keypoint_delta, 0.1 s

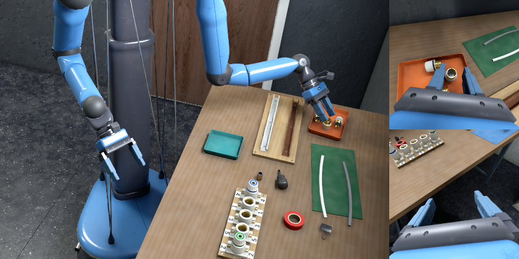R -126 1079 1111, 53 65 -55, -71 -3 -71, 94. L 591 1093 1481, 53 66 -53, -71 0 -71, 42. Base. Camera 1959, 5 63 78, 100 -8 0

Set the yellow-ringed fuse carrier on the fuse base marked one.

R500500500 L499521504507487492507488492 B500500500
